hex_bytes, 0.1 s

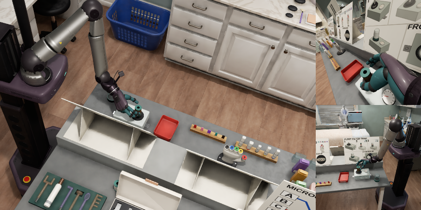R 44 1534 1110, 78 62 7, 9 0 -100, 61, tips 15 9 124, 24 85 125, 6 85 125, -10 41 66, -22 39 60. Base. Camera 2514, 8 80 59, 99 -10 0

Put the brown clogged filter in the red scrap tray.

8008008008008008005F2800800800800800800800800800800800800800800800800800800
